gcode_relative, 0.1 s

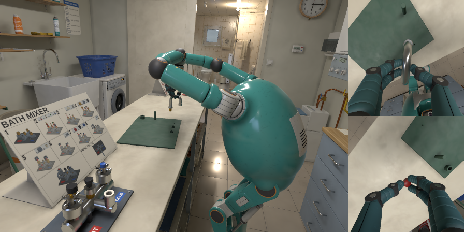R 614 -59 180, -1 7 -100, 27 96 6, 7, tips 0 -13 145, 12 11 147, -12 11 146. L 448 105 204, 3 4 -100, -16 -99 -5, 12, tips 0 15 145, 12 -13 147, -12 -14 146. Base. Camera -308 1083 501, 58 -75 -33, -78 -63 5

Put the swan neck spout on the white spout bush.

T1 G91 G1 X0.0 Y0.0 Z0.0 A0.0 B0.0 C0.0 S0.0
T2 G91 G1 X-6.3 Y-0.5 Z-2.8 A0.2 B0.0 C-1.0 S0.4
